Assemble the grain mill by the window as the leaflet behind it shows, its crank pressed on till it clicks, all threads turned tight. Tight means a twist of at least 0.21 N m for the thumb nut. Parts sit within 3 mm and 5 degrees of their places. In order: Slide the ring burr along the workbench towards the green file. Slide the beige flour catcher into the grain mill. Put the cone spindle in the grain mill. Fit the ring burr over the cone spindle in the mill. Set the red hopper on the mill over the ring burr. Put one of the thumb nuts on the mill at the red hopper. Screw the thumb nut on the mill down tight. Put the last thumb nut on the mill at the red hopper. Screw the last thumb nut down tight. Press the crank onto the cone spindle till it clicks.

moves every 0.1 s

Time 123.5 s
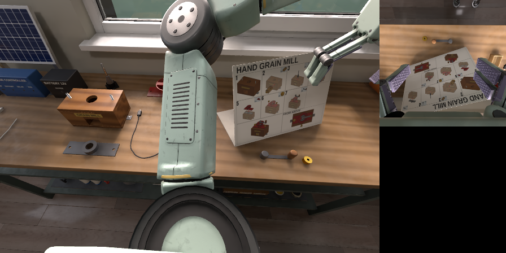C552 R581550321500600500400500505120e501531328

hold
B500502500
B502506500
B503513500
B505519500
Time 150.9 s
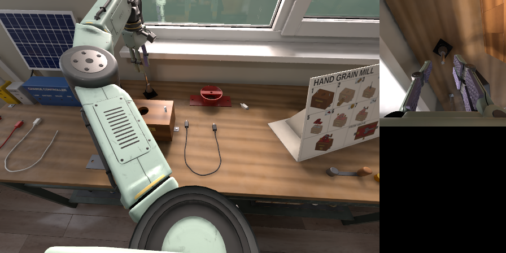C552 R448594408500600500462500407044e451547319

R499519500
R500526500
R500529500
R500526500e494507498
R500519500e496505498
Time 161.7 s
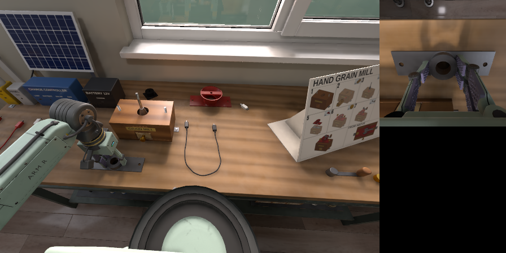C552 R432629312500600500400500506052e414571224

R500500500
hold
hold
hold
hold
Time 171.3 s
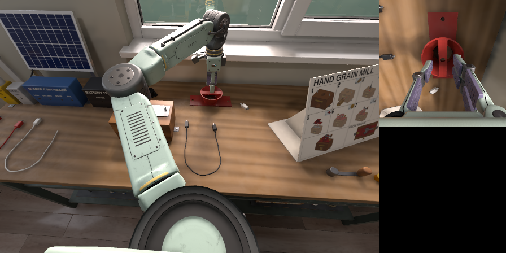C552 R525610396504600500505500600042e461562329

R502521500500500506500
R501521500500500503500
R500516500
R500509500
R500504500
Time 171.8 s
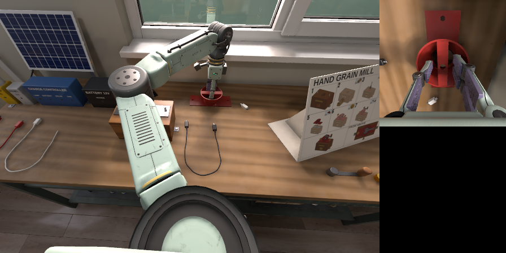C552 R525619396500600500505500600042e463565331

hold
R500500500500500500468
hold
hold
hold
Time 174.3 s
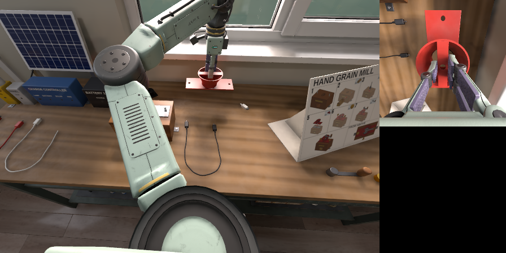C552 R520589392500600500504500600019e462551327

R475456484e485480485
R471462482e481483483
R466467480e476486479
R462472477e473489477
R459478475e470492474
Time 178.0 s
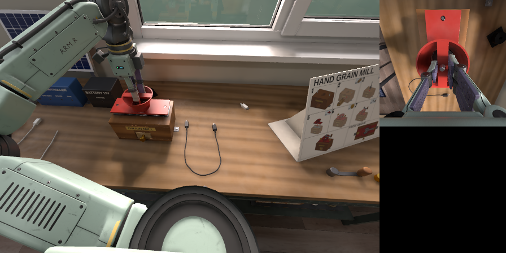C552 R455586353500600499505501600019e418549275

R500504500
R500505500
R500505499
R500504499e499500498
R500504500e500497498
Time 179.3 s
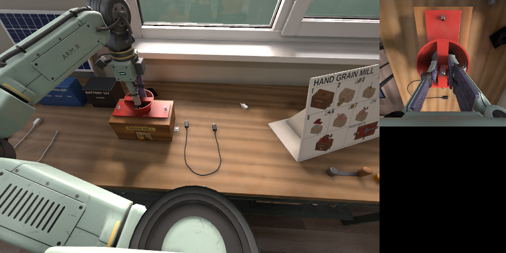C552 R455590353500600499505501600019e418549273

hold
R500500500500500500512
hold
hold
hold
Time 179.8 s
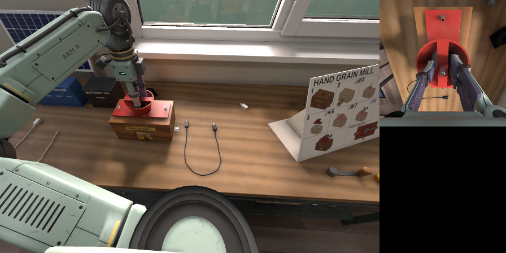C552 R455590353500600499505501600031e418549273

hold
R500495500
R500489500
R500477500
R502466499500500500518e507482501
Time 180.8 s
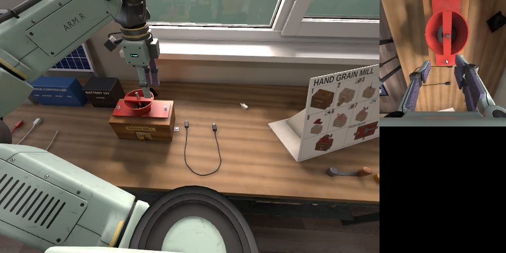C552 R471576348500600500509500600049e422540276

R552506486e509492514
R553506486500502499500e511492517
R553506486500503499500e513491519
R552506486500503499500e514496525
R553506486499503499500e515504533
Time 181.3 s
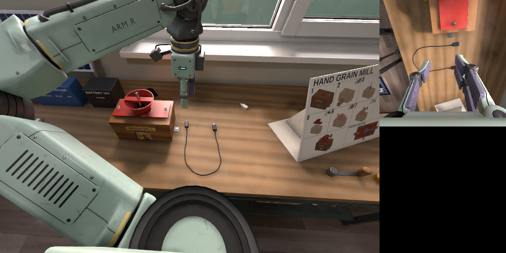C552 R499579341500600500513500599050e428536286

R552506487500503499500
R552506486500503499500e522501534
R553506485500503500500e526505539
R553506486500503499500
R552506487500503499500e533506538
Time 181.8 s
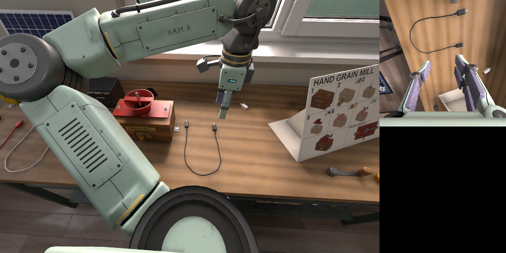C552 R525582334500600500518500598050e441537305

R553506486e538504537
R553506486500502499500e541505535
R552506486500503499500e544507533
R551506486500503500500
R552506486500503500500
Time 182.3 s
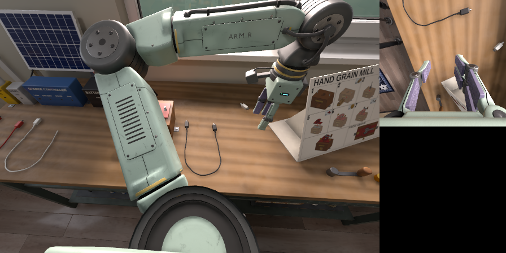C552 R556586326499600500523500597050e465539324

R552505486500503499500e551507523
R553505486500503499500e553511521
R552507487500503499500e553505514
R552506486500503499500e551499507
R552505486500502499500e552498503
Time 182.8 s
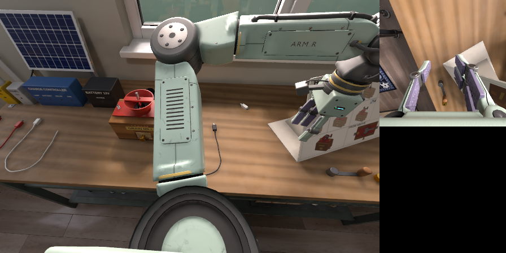C552 R585589318500600499529501596049e494540333

R552506486501502499500e552499500
R552506487501503499500e551500497
R553506486500503499500e553502494
R553506486500503499500e551504491
R553506487500503499500e551505488
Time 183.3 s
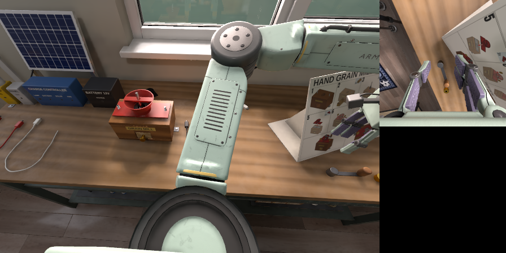C552 R613592310500600499533501594050e523541330

R551505487500503499500e549506485
R552505487501503499500e549507481
R553506487501503499500e549508477
R552506487e548509474
R551507488500502499500e546512471
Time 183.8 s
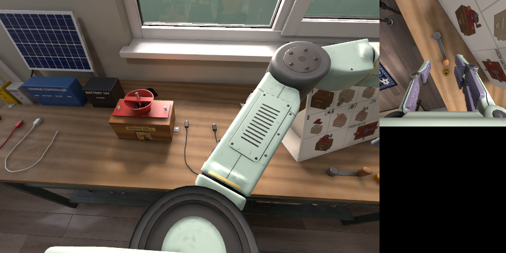C552 R641595303499600499538501593050e550545319

R551510488500503499500e546513466
R546519489501503499500e539515467
R539528491
R526535495501501499500
R516539498
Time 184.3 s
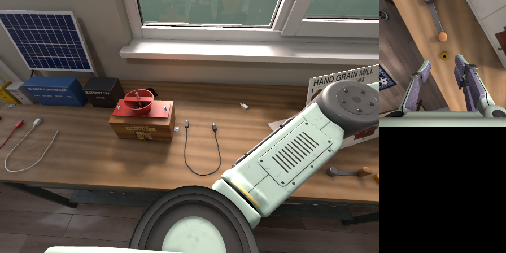C552 R661609297499600500541501591050e571555302

R508533501500501498500
R503524501
R500512501
hold
hold
hold
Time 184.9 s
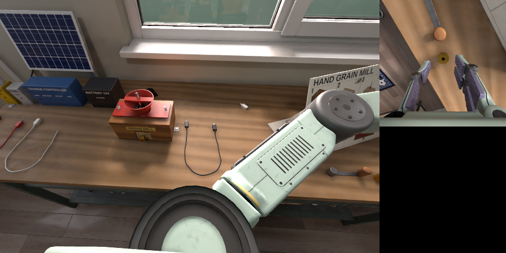C552 R662618297501600500542500591050e572561303

hold
hold
R500499501
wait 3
R500505500
R500511500e501500500
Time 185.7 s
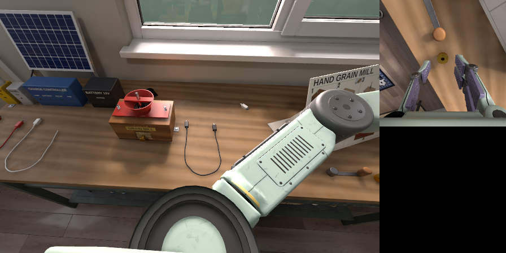C552 R662618298501600500542500591049e572561304

R499518500e500504502
R499521500
R500519500
R500513501
R500506500
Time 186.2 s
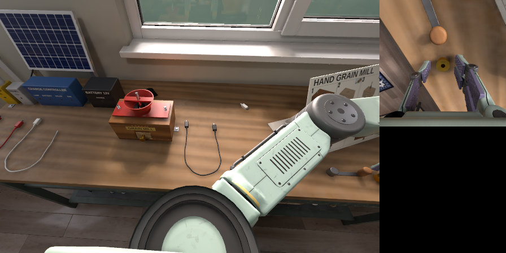C552 R662627298500600500542500591050e572565304

hold
R500500500
R500500500500500501470
hold
R500500500
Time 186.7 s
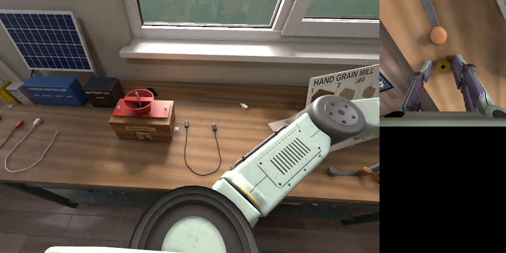C552 R662628298500600500542500591044e572565304

hold
hold
hold
hold
hold
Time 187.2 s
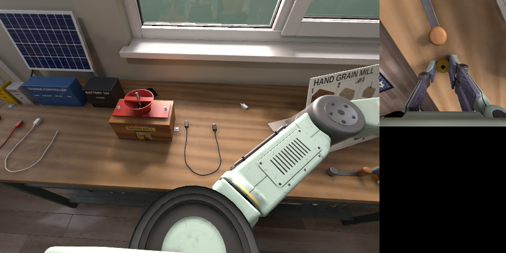C552 R662628298500600500542500591025e572565304

R500500500500500500492
hold
hold
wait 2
R500493500
R499484500500499500500
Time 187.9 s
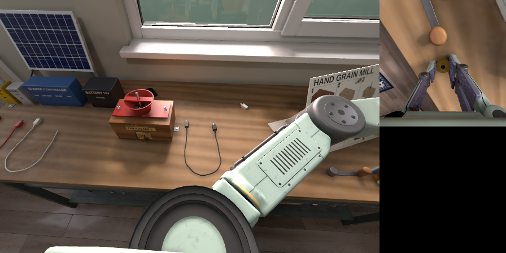C552 R662627298500600500542501591025e572565304

R494470501500497500500
R486461503500493500500e488477510
R474463507500486500500e476474521
R462472509499479500500e465476530
R454482511499475501500e458481533
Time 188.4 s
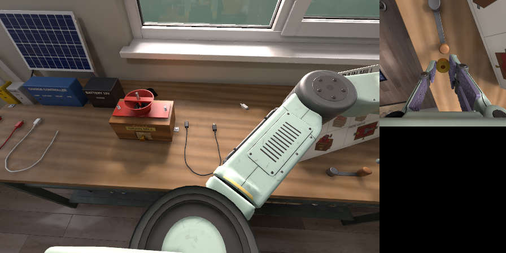C552 R652610300501600500523500597025e562554313

R449486513499472501500e453482532
R447488513499471501500e452482528
R446489513499470501500
R448489513499471501500e452495523
R447489514499471501500e450497521
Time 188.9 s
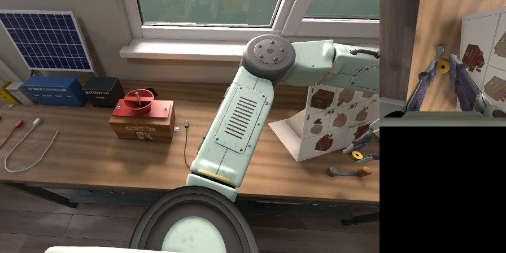C552 R624603307501600500471501596025e535545328

R447490514499471501500e450495516
R447489513500470501500e450500514
R448489512500471501500e451502511
R448489513499471501500e448494505
R448489513499471501500e446489500
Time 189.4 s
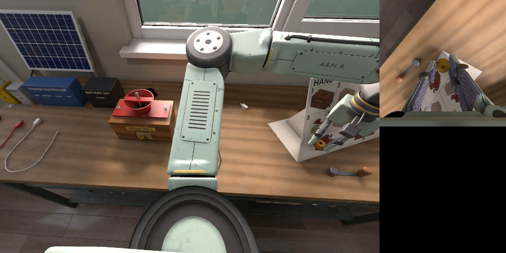C552 R599598313501600500430501571025e508544334

R446488513499471501500e446498499
R448489513499471501500e449506499
R448489514500471501500
R448489514500471501500
R447488513500471501500
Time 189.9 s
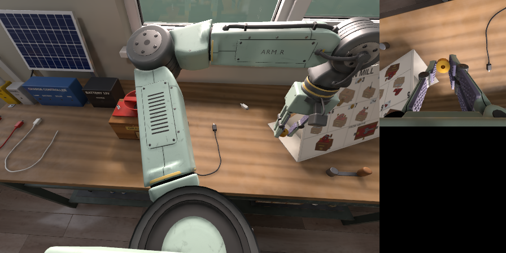C552 R568592321501600500402501520025e478543331

R447489514499470500500
R448489513499471500500e449493473
R447489513500471501500
R448488513500471501500
R447488513500471501500
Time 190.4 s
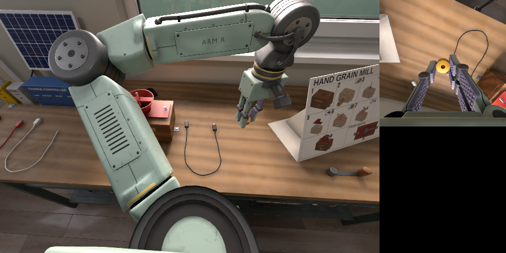C552 R539586328501600500406501466025e451540316

R448489513500472500500
R449489513500472500500e465496462
R448489514499471501500e469495461
R448489513499471501500e474496462
R449489513500472500500e477497463
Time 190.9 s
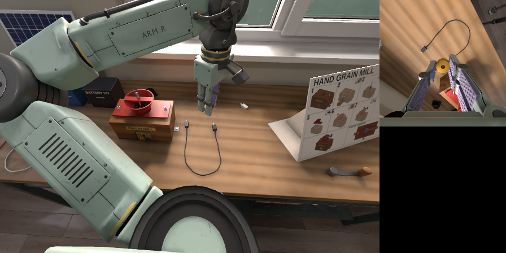C552 R514580334501600500433500426025e432539295

R449488513500472501500
R448488513500471501500
R449489513500472501500
R449490513500472501500
R448489513501472501500e494493473
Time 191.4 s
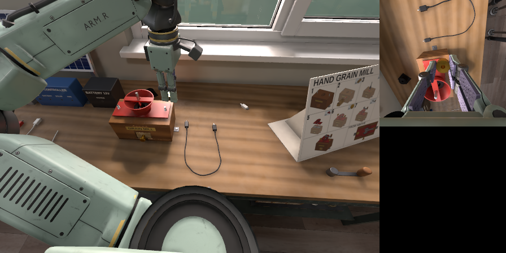C552 R486574341501600500480500402025e424538278

R447489514501471501500e495494477
R448489513500471500500e496499485
R448489513500471500500e497501490
R447490514500471501500e497503494
R449493513500472501500e499500496
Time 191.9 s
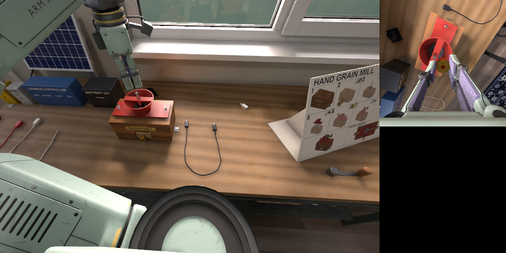C552 R454568348501600500539500408025e421537270

R452503512500474501500e498501496
R456515512500476501500e498502495
R467528510501481501500e497503494
R479536506501488501500e495509494
R489541503500494501500e492516495
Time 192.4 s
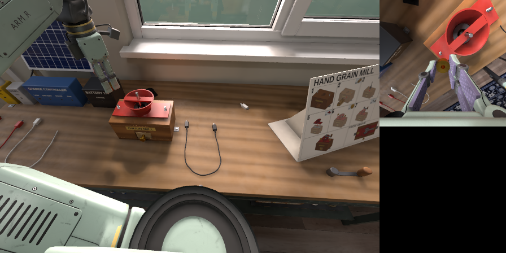C552 R434577353500600500571500430025e420539267

R495541502500497500500e492518497
R498532501e494514497
R500521500
R501510500
hold
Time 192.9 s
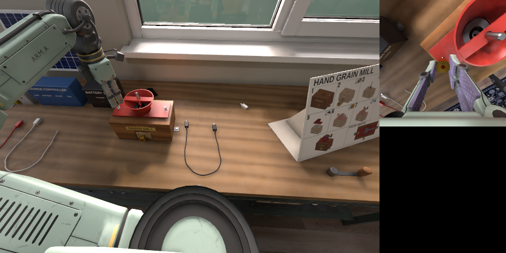C552 R433592354500600500573500432025e417546266

hold
R500500500
R500502500
R500504501
R500505501
R500505500
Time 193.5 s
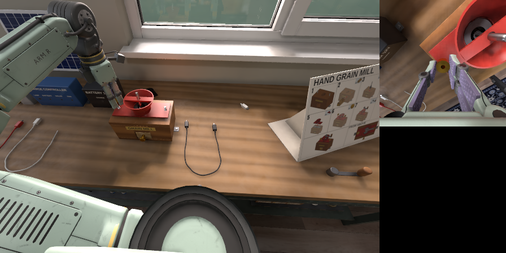C552 R433594354500600500573500431025e417547266

R500505500
R500506500
R500505500
R500504500
R499502500
R499502500
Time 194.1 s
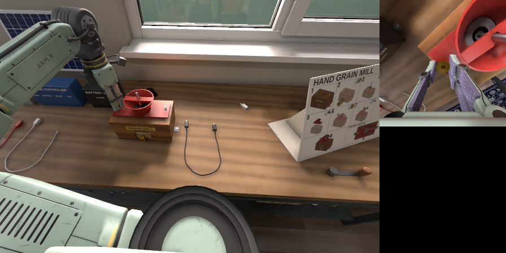C552 R433596354500600500573500431025e416548266

hold
R500500500
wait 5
R499500500500523500500
R500500500500547500500e497511503
R500500500500555500500
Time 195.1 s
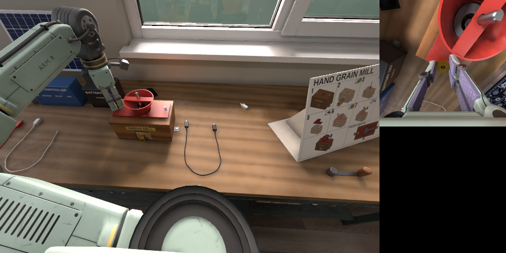C552 R433596354500600500536500407025e415551267

R500500500500557500500e498511504
R500500500500556500500e500502501
R500500500500558500500e501496499
R500500500500558500500e500500500
R500500500500558500500e499503500
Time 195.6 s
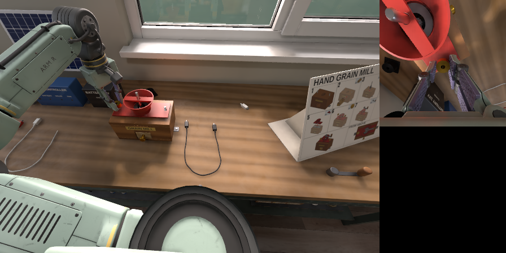C552 R433596354500600500446500416025e415553267

R500500500500556500500e500498498
R499500499500557500500e500499499
R499500499500557500500
R499500500500556500500e500499498
R499500500500556500500e501494498
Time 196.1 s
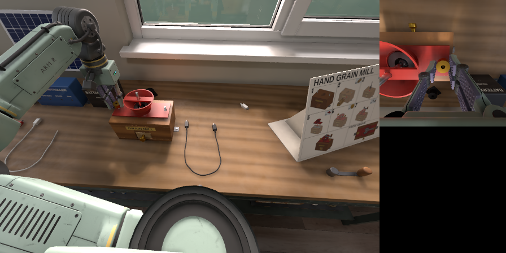C552 R433596354500600500401500516025e415554267

R499500500500557500500
R499500500500557500500e500499499
R499500500500556500500e501495498
R499500500500557500500e500501500
R499500500500557500500e499504500
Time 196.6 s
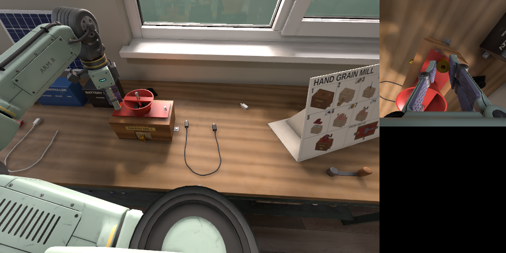C552 R433596354500600500465500594025e415554267

R499500500500558500500e501496499
R499500500500557500500e501497501
R499500500500557500500e499504500
R499501500500553500510e501496500
R499501500500536500506
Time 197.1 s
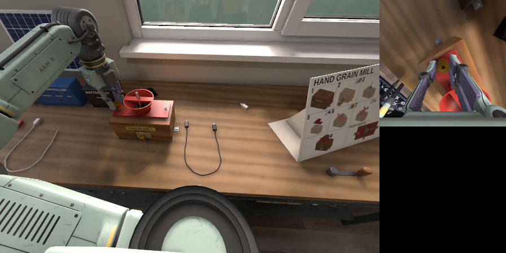C552 R433596354500600500560500580027e415553267

hold
R500500500500482500500e502492499
R501499500499455500500
R501499500500442500500e504484497
R501500500500441500500
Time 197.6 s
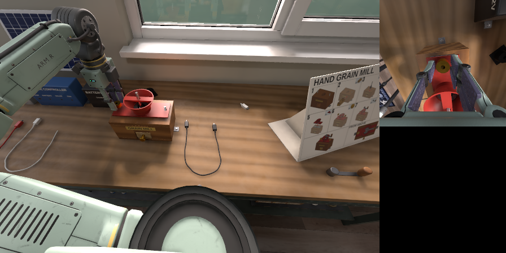C552 R433596354500600500506500600031e416549266

R500500500500440500500e505483496
R500500500500439500500
R500500500500441500500e501496499
R501500500500440500500
R500500500500440500500e500499500
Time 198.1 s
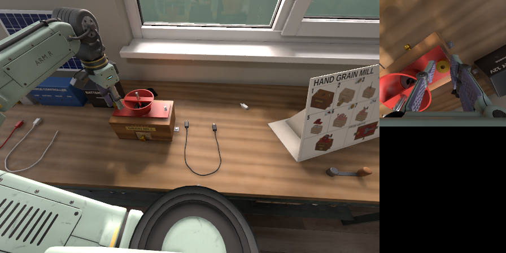C552 R433597354500600500413500550031e418543265

R500500500500440500500e500501500
R500500500500441500500
R500500501500441500500e499503500
R500500500500441500500
R500501500500440500500e499503501
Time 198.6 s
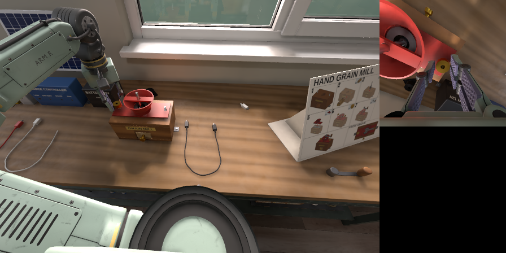C552 R433597354500600500416500445031e418544265

R500500500500440500500
R500500501500441500500e501497500
R499500500500440500500e500501501
R500500500500441500500
R500500500500441500500e499503500
